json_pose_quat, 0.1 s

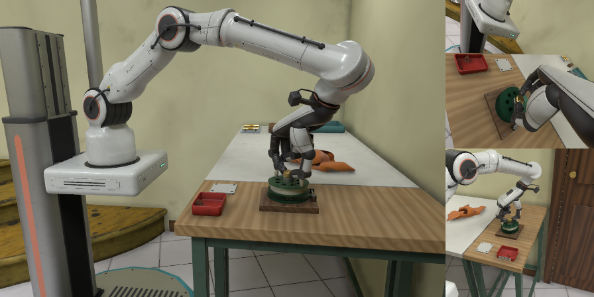R 612 -156 67, -1 0 -100, -57 82 1, 9, tips 24 45 154, 26 86 156, 9 64 89, -14 61 80, -31 59 73. Base. Camera 564 -910 310, -15 96 -22, 99 15 -2
{"arm": {"position": [0.612, -0.156, 0.067], "rotation": [0.003, 0.301, -0.954, -0.002], "gripper": 0.009, "thumb": [0.024, 0.045, 0.154], "index": [0.026, 0.086, 0.156], "middle": [0.009, 0.064, 0.089], "ring": [-0.014, 0.061, 0.080], "little": [-0.031, 0.059, 0.073]}, "base": [0.000, 0.000, 0.000]}

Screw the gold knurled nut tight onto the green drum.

{"arm": {"position": [0.612, -0.156, 0.066], "rotation": [-0.001, 0.310, -0.951, -0.002], "gripper": 0.010, "thumb": [0.024, 0.044, 0.154], "index": [0.025, 0.086, 0.156], "ring": [-0.014, 0.062, 0.079]}}
